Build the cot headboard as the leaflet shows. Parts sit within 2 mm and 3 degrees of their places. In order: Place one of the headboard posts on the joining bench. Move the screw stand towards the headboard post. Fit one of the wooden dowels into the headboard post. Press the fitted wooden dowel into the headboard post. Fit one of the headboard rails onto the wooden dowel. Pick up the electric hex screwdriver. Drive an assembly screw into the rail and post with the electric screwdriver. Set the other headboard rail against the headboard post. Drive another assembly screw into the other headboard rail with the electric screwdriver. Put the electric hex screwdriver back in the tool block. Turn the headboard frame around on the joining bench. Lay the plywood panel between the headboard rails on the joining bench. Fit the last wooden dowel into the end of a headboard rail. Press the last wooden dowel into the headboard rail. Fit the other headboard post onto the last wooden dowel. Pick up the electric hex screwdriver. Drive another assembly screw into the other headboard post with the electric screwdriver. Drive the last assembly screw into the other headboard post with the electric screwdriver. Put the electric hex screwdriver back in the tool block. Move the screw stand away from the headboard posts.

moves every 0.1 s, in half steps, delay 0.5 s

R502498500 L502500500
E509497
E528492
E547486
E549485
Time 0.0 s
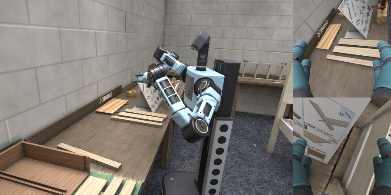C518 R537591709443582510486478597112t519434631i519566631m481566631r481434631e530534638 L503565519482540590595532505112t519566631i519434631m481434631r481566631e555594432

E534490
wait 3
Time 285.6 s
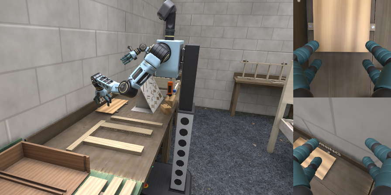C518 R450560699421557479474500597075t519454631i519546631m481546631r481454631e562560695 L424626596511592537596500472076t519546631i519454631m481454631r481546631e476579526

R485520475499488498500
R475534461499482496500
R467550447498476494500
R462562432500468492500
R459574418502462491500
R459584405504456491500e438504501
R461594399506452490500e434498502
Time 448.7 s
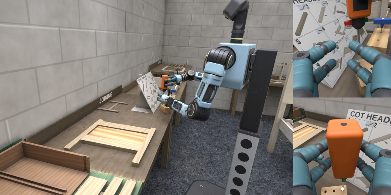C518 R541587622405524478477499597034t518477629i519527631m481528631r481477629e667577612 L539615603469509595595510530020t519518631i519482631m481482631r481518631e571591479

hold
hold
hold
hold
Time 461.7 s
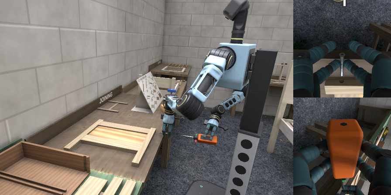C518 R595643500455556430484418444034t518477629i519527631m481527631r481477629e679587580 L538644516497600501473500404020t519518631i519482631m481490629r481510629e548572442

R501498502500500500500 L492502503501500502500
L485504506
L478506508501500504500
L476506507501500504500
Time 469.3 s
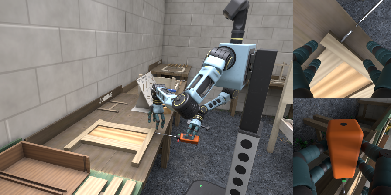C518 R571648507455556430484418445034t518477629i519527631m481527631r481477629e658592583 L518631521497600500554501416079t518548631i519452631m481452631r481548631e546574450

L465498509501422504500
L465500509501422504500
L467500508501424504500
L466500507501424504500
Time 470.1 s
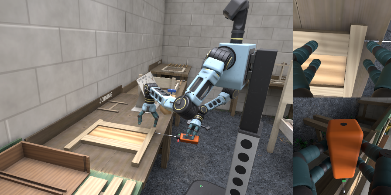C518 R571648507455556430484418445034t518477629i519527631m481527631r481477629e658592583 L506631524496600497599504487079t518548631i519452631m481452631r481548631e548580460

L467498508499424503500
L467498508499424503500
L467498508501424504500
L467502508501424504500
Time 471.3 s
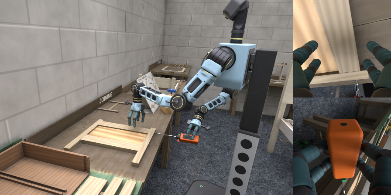C518 R571648507455556430484418445034t518477629i519527631m481527631r481477629e658592583 L488633527498600494546507588079t518548631i519452631m481452631r481548631e547581480

hold
hold
hold
hold
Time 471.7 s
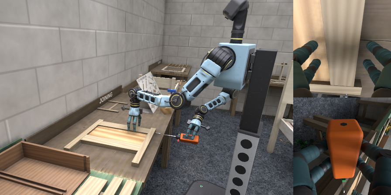C518 R571648507455556430484418445034t518477629i519527631m481527631r481477629e658592583 L486642528499600493528507596079t518548631i519452631m481452631r481548631e547580485

Lt500491500i500509500m500508500r500492500
Lt500487500i500512500m500511500r500488500
Lt500488500i500512500m500512500r500488500
Lt500490500i500512500m500512500r500488500
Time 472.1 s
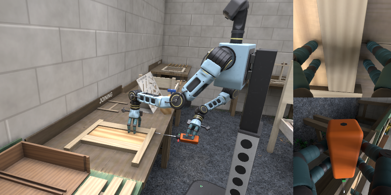C518 R571648507455556430484418445034t518477629i519527631m481527631r481477629e658592583 L486644528499600493527507596079t518548631i519452631m481452631r481548631e547580485

Lt500499500i500505500m500510500r500495500
Lt500501500i500501500m500505500r500501500
Lt500488498i500519497m500518497r500482496
Lt500469491i500544484m500544484r500456483
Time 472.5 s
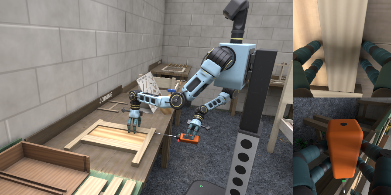C518 R571648507455556430484418445034t518477629i519527631m481527631r481477629e658592583 L486644528498600493528507596064t518539631i519459631m481458631r481540631e547580485

Lt500455480i500560464m500560464r500440462
Lt500455478i500561460m500561461r500440459
Lm500561460
L502500499503500501500t500457479
Lr500441460
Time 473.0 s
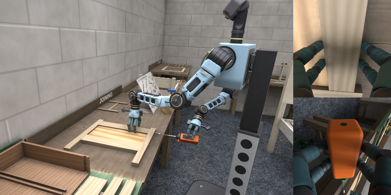C518 R571648507455556430484418445034t518477629i519527631m481527631r481477629e658592583 L486644528498600493528508596054t518534631i519464631m481464631r481534631e547580485

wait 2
R492496503
R483494504
R481494504
R483496504
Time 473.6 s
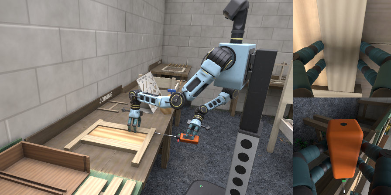C518 R571648507455556430484418445034t518477629i519527631m481527631r481477629e658592583 L486644528498600492528508596053t518533630i519464631m481464631r481533631e547580485

R486496505
R486496505
R485496503
R485496503
R488496501
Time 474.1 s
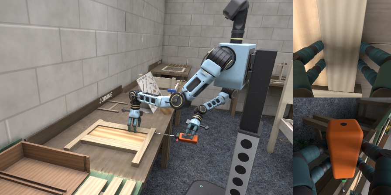C518 R569647508455556430484418445034t518477629i519527631m481527631r481477629e656592583 L486644528498600492528508596053t518533630i519464631m481464631r481533631e547580485

R493496500
R497496502
hold
R499498503
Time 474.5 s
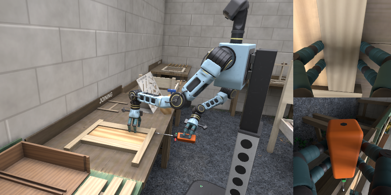C518 R566647508455556430484418445034t518477629i519527631m481527631r481477629e654592583 L486644528498600492528508596053t518533630i519464631m481464631r481533631e547580485

hold
R498498501 L503500498
R496498501 L503502498
R494498502 L505504497
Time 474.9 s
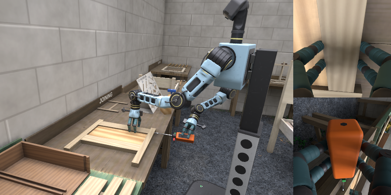C518 R565647509455556430484418445034t518477629i519527631m481527631r481477629e653592583 L486644528498600492528508596053t518533630i519464631m481464631r481533631e547580485

L508504497
R492498503 L509506496
R490496502
R492498503i501444455m501444455r501551460 L509506496
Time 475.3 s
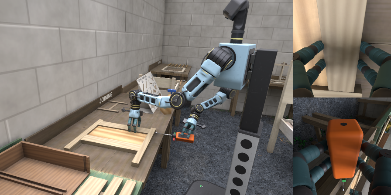C518 R565647509455556430484418445034t518477629i519527631m481527631r481477629e652592583 L486644528498600492528508596053t518533630i519464631m481464631r481533631e547580485

R492496503i501444455m501444455r501551460
R491496504
hold
R490496502
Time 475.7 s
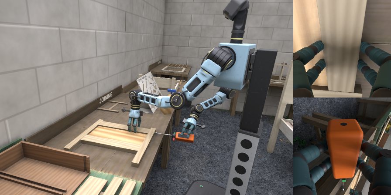C518 R564647509455556430484418445034t518477629i519527631m481527631r481477629e652592583 L486644528498600492528508596053t518533630i519464631m481464631r481533631e547580485

R490496502
R490496502
R490496502
hold
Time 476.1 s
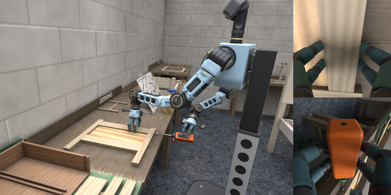C518 R564647509456556430484418444034t518477629i519527631m481527631r481477629e651592583 L486644528498600492528508596053t519533630i519464631m481464631r481533631e547581485

R490496502i501444455m501444455r501551460
Ri501444455m501444455r501551460
Ri501444455m501444455r501551460
Ri501444455m501444455r501551460
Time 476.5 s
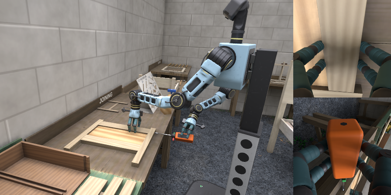C518 R564647509456556430484419444034t518477629i519527631m481527631r481477629e651592583 L486644528498600492528508596053t519533630i519464631m481464631r481533631e547580485

Ri501444455m501444455r501551460
Ri501444455m501444455r501551460
R490496502i501444455m501444455r501551460
Ri501444455m501444455r501551460
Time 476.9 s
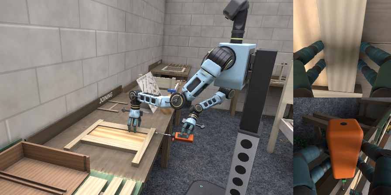C518 R563647509456556430485419444034t518477629i519527631m481528631r481477629e651592583 L486644528498600492528508596053t519533630i519464631m481464631r481533631e547580485

R490494502i501444455m501444455r501551460
R490494502i501444455m501444455r501551460
Ri501444455m501444455r501551460
R488496504i501444455m501444455r501551460
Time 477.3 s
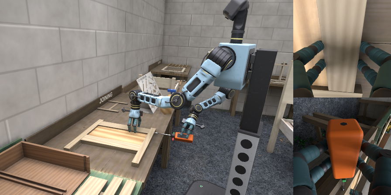C518 R563647509456556430485419444034t518477629i519527631m481528631r481477629e651592583 L486644528498600492528508596053t519533630i519464631m481464631r481533631e547580485

Ri501444455m501444455r501551460
Ri501444455m501444455r501551460
R488494504i501444455m501444455r501551460
Ri501444455m501444455r501551460
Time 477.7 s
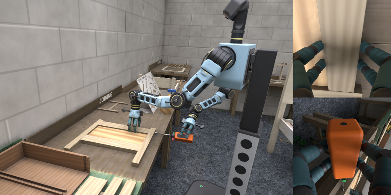C518 R563647509456557430485419444034t518477629i519527631m481528631r481477629e651592583 L486644528498600492528508596053t519533630i519464631m481464631r481533631e547580485

R488496504i501444455m501444455r501551460
R488496504i501444455m501444455r501551460
Ri501444455m501444455r501551460
R488494504i501444455m501444455r501551460
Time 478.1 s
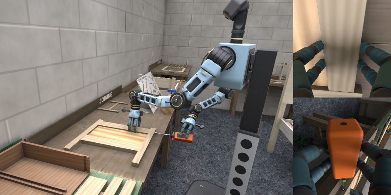C518 R563647509456557431485419444034t518477629i519527631m481528631r481477629e650592583 L486644528498600492528508596053t519533630i519464631m481464631r481533631e547580485

Ri501444455m501444455r501551460
R488496504i501444455m501444455r501551460
R488496504i501444455m501444455r501551460
R488496504i501444455m501444455r501551460
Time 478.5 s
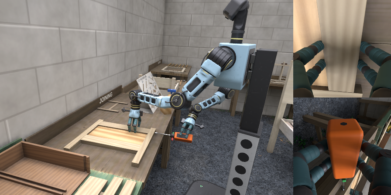C518 R562647510456557431485419444034t518477629i519527631m481528631r481477629e650592583 L486644528498600492528508596053t519533630i519464631m481464631r481533631e547580485

Ri501444455m501444455r501551460
R488494504i501444455m501444455r501551460
Ri501444455m501444455r501551460
R488496504i501444455m501444455r501551460
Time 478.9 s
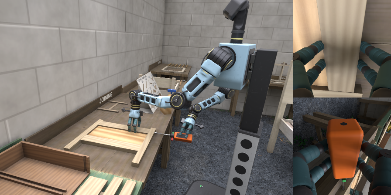C518 R562647510456557431485419443034t518477629i519527631m481528631r481477629e650592583 L486644528498600492528508596053t519533630i519464631m481464631r481533631e547580485

R488496504i501444455m501444455r501551460
Ri501444455m501444455r501551460
Ri501444455m501444455r501551460
R488494504i501444455m501444455r501551460
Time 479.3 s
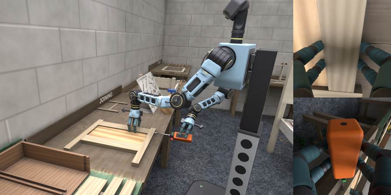C518 R561647510456557431485419443034t518477629i519527631m481528631r481477629e649592583 L486644528498600492528508596053t519533630i519464631m481464631r481533631e547580485

Ri501444455m501444455r501551460
Ri501444455m501444455r501551460 L510506498504500499500
R490496502i501444455m501444455r501551460
R490496502i501444455m501444455r501551460 Lt500457480i500561459
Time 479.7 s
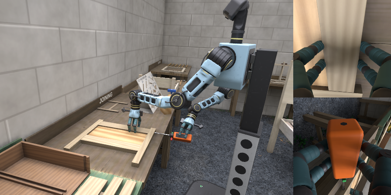C518 R561647510456557431485419443034t518477629i519527631m481528631r481477629e649592583 L486644528498600492528508596053t519533630i519464631m481464631r481533631e547580485

Ri501444455m501444455r501551460 L509506496506500498500
R490494502i501444455m501444455r501551460
R490494502i501444454m501443454r501551460
R490494502i501444454m501443454r501551460
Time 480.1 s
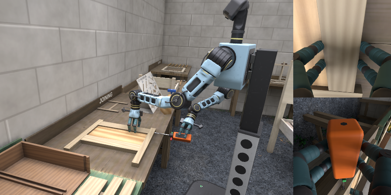C518 R560647510456557431484419443034t518477629i519527631m481528631r481477629e649592583 L486644528498600492528508596053t519533630i519464631m481464631r481533631e547580485

R490494502i501444454m501443454r501551460 L510508498506500498500
R490494502i501444454m501443454r501551460
R490494502i501444454m501444454r501551460
Ri501444454m501444454r501551460 L510508498508500497500
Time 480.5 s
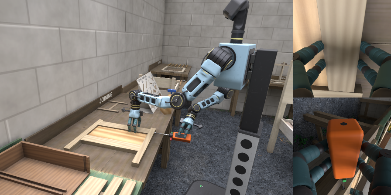C518 R560647510456557431485419443034t518477629i519527631m481528631r481477629e648592583 L486644528498600493528507596053t519533630i519464631m481464631r481533631e547581485

R490494502i501444454m501444454r501551460
Ri501444454m501443454r501551460
R490494502i501444454m501443454r501551460
Ri501444454m501443454r501551460
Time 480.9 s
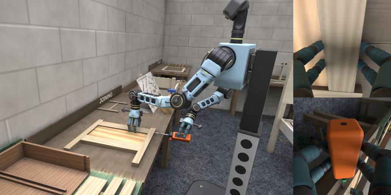C518 R560647510456558431485420443034t518477629i519527631m481528631r481477629e648592583 L486644528498600493528507596053t519533630i519464631m481464631r481533631e547581485

R490494502i501444454m501443454r501551460
Ri501444454m501443454r501551460
R490494502i501444454m501443454r501551460
Ri501444454m501443454r501551460
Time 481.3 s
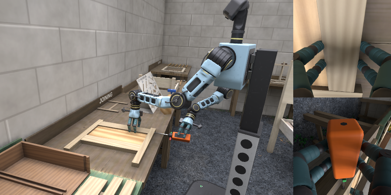C518 R559647511456558431484420442034t518477629i519527631m481528631r481477629e647592583 L486644528498600493528507596053t519533630i519464631m481464631r481533631e547581485

R490494502i501444454m501443454r501551460
Ri501444454m501443454r501551460
R490494502i501444454m501443454r501551460
Ri501444454m501443454r501551460
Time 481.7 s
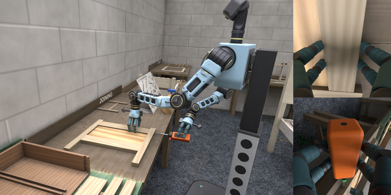C518 R559647511456558431484420442034t518477629i519527631m481528631r481477629e647592583 L486644528498600493528507596053t519533630i519464631m481464631r481533631e547581485

Ri501444454m501443454r501551460
Rt500536479i501443453m501442453r502549463
Ri501443453m501442452r502549463
R491494501i501443453m501442453r502549463
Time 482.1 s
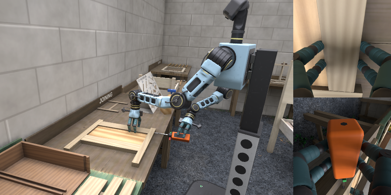C518 R558647511456558432484420442034t518477629i519527631m481528631r481477629e647592583 L486644528498600493528507596053t519533630i519464631m481464631r481533631e547581485

Rt500536480i501443453m501442453r502549463
Ri501443453m501442453r502549463
Ri501443453m501442453r502549464
Ri501443453m501442453r502549464
Ri501443453m501442453r502549464
Ri501443453m501442453r502549464
Ri501443453m501442453r502549464
Ri501443453m501442452r502549464
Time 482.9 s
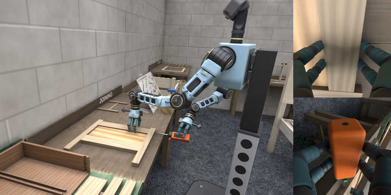C518 R558647511456559432484420442034t518478628i519528632m481529632r481479628e646592583 L486644528498600493528507596053t519533630i519464631m481464631r481533631e547580485

Ri501443453m501442452r502549464
Ri501443453m501442452r502549464
Ri501443453m501442452r502549464
Ri501443453m501442452r502549464
Ri501443452m501442452r502549464
Ri501443452m501442452r502549464
Ri501443452m501442452r502549464 L510508498
R496492501i501443452m501442452r502549464 L508506497506500498500
R502492499i501443452m501442452r502549464 L506504498504500499500
R505494497i501443452m501442452r502549464 L503502501502500499500
R511494495i501443452m501442452r502549464
R523494491i501443453m501442452r502549465 L503500501
R538494488i501443453m501442452r502549465 L503500501503500501500
R554496482t500535481i501443453m501442452r502549465
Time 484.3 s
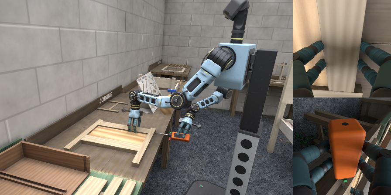C518 R558647511456559432484420442034t518478628i519528632m481529632r481479628e647592583 L486644528498600493528508596053t519533630i519464631m481464631r481533631e547580485

R555496484i501443452m501443452r501550463
R535496491t500537479i501444453m501444452r501551461
R518498495i501444454m501444453r501551461
Ri501445454m501444454r501551461
